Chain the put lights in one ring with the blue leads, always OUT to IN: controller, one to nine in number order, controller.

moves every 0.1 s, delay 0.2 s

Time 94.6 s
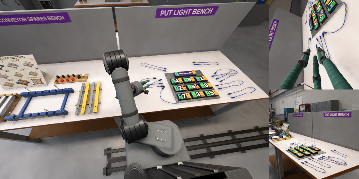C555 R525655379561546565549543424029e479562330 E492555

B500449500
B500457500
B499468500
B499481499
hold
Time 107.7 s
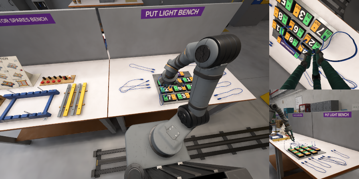C555 R568659376514596525495526404016e564543321 E492555

R539501492489507518500e544516505
R545501491488508523500
R548502492488509525500
R547506493488510524500
R540516493489508519500
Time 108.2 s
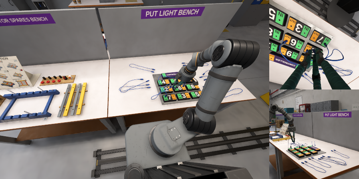C555 R589659373484598506476502403016e588552326 E492555

R530525494492506514500
R517525496495503508500
R508518498497501503500
R502509499
R500503499
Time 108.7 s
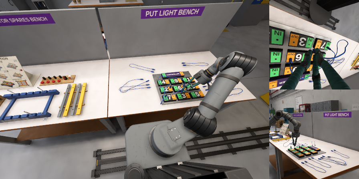C555 R606669370456590495468479408016e608571335 E492555

hold
R500500500500500500500
hold
hold
hold
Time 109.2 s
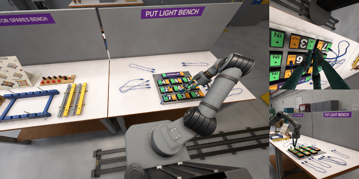C555 R607670370456590494467478408016e608571336 E492555

hold
hold
R499506501
R498511501
R498516502
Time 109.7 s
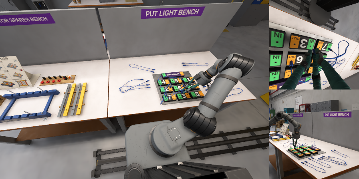C555 R607670370456590494467478408016e608572336 E492555

R498517502
R499513501
R500507500
R500502500500500500500
hold
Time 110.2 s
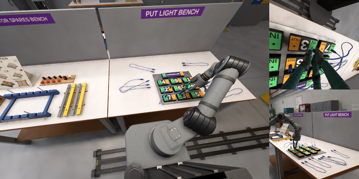C555 R606678370456590494468478408016e609575338 E492555

R500500500
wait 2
R501501500
R501503499
R500504499
R500506500
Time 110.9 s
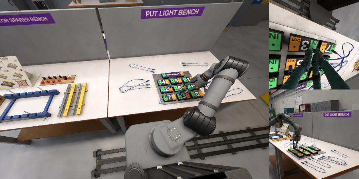C555 R606679370456590494468478408016e610576338 E492555

R500508500
R500511500
R500512500
R500512500
hold
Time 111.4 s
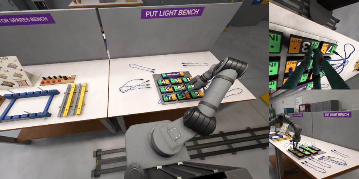C555 R606681371455589494468478408016e611578340 E492555

R499511500
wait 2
R500506500500500498513
R500501500
R500500500
R500497500
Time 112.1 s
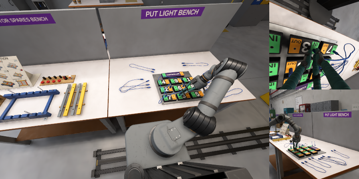C555 R606682370455589495467478408019e611578339 E492555

R502494500
R504489501
R504477502500499498500
R501466503501499495500
R489460505503499489500
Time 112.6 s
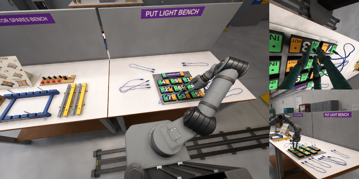C555 R607678370456590495467478408029e609574337 E492555

R476461507504499484500
R461472511505499480500
R451486515506498478500e441466487
R445496517505498477500e440477494
R444499517505499476500
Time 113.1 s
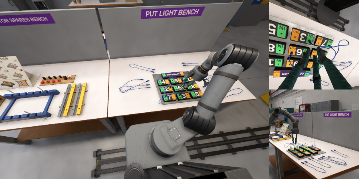C555 R595660375483598502465495406029e585552329 E492555

R443501518506499476500
R443501519506498477500
R442501519505499477500
R442501519506500475500
R441501520506499474500
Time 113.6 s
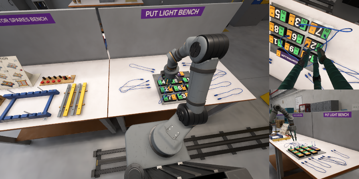C555 R564660384526596512473519406029e551549336 E492555

R440501520506499474500
R441504519506499475500
R444508518505499476500
R452518515504500478500
R462531512504500480500
